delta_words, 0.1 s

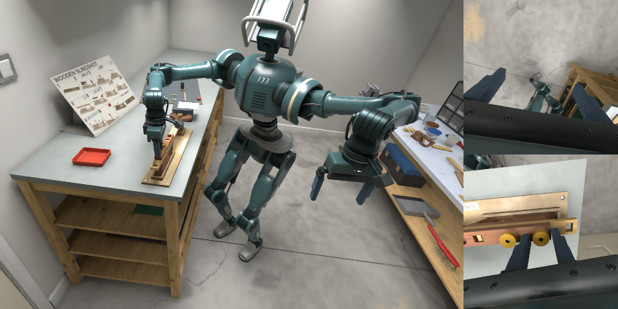R -221 566 771, 0 100 0, 6 0 -100, 35. L 313 422 441, 1 100 0, -100 1 3, 110. Base. Camera 690, 6 58 81, 99 -10 0

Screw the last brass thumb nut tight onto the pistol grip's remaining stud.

R right 0 ccw 28 L right 0
